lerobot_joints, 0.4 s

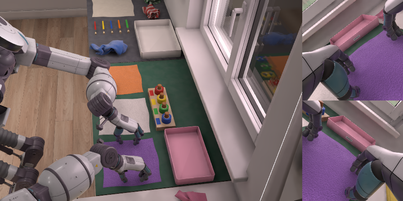R joints 127 75 -101 120 59 -51 45, 699 -335 28, 2 1 -100, 98 21 2, 49, tips 22 24 153, 30 93 154, 6 92 155. L joints 97 15 -70 113 28 -105 76, 678 -135 30, 2 0 -100, -100 1 -2, 46, tips 22 -25 153, 30 -91 154, 6 -92 155. Torso joints 284. Base. Camera 675 -1175 1287, 7 72 -69, 100 -6 4
{"right_j1.pos": 127.4, "right_j2.pos": 75.5, "right_j3.pos": -101.2, "right_j4.pos": 120.4, "right_j5.pos": 59.3, "right_j6.pos": -50.8, "right_j7.pos": 44.5, "right_grip.pos": 41, "right_thumb_x.pos": 21.6, "right_thumb_y.pos": 23.6, "right_thumb_z.pos": 153.4, "right_index_x.pos": 30.0, "right_index_y.pos": 92.7, "right_index_z.pos": 154.4, "right_middle_x.pos": 5.9, "right_middle_y.pos": 92.3, "right_middle_z.pos": 154.6, "left_j1.pos": 97.4, "left_j2.pos": 15.2, "left_j3.pos": -69.7, "left_j4.pos": 113.1, "left_j5.pos": 28.5, "left_j6.pos": -105.2, "left_j7.pos": 75.5, "left_grip.pos": 38, "left_thumb_x.pos": 21.6, "left_thumb_y.pos": -25.2, "left_thumb_z.pos": 152.9, "left_index_x.pos": 30.0, "left_index_y.pos": -91.2, "left_index_z.pos": 154.4, "left_middle_x.pos": 5.5, "left_middle_y.pos": -91.5, "left_middle_z.pos": 154.6, "t1.pos": 283.6, "forward.pos": 0.0, "left.pos": 0.0, "turn_left.pos": 0.0}

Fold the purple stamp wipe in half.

{"right_j1.pos": 127.2, "right_j2.pos": 75.3, "right_j3.pos": -102.1, "right_j4.pos": 120.2, "right_j5.pos": 58.2, "right_j6.pos": -49.9, "right_j7.pos": 45.2, "right_grip.pos": 38, "right_thumb_x.pos": 21.6, "right_thumb_y.pos": 24.4, "right_thumb_z.pos": 152.9, "right_index_x.pos": 30.0, "right_index_y.pos": 90.7, "right_index_z.pos": 154.9, "right_middle_x.pos": 5.9, "right_middle_y.pos": 90.4, "right_middle_z.pos": 154.3, "left_j1.pos": 96.6, "left_j2.pos": 15.5, "left_j3.pos": -70.0, "left_j4.pos": 112.9, "left_j5.pos": 27.7, "left_j6.pos": -104.4, "left_j7.pos": 75.5, "left_grip.pos": 39, "left_thumb_x.pos": 21.6, "left_thumb_y.pos": -24.2, "left_thumb_z.pos": 152.9, "left_index_x.pos": 30.0, "left_index_y.pos": -90.9, "left_index_z.pos": 154.0, "left_middle_x.pos": 5.5, "left_middle_y.pos": -91.5, "left_middle_z.pos": 154.3, "t1.pos": 284.0, "forward.pos": 0.0, "left.pos": 0.0, "turn_left.pos": 0.0}
